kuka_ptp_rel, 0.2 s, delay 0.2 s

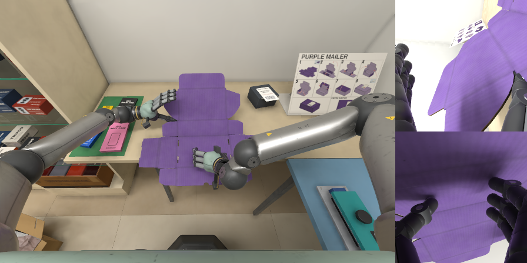R joints 85 31 -116 131 -44 -67 69, 477 -38 26, 70 26 -66, -20 97 17, 66, tips 0 -41 143, 23 43 146, 0 43 146, -23 43 146. L joints 55 42 -69 69 -19 61 50, 638 94 137, 9 -99 8, 3 -7 -100, 126, tips 0 78 144, 23 -74 147, 0 -74 147, -23 -74 147. Torso joints 671. Base. Head 0 50. Camera 127 0 592, 64 0 -77, 0 -100 0

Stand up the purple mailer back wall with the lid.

R: PTP_REL {A1 -0.21, A2 0.25, A3 0.13, A4 0.10, A5 0.25, A6 -0.12, A7 -0.47}
R: GRIP(75.2)
R: SET_thumb({thumb_x 0.0, thumb_y -1.5, thumb_z 0.0})
L: PTP_REL {A1 -2.37, A2 3.85, A3 0.12, A4 7.36, A5 1.24, A6 -1.57, A7 0.77}
L: SET_thumb({thumb_x 0.0, thumb_y -1.7, thumb_z 1.3})
SET_base({forward 0.2, left 0.1, turn_left 0.06})
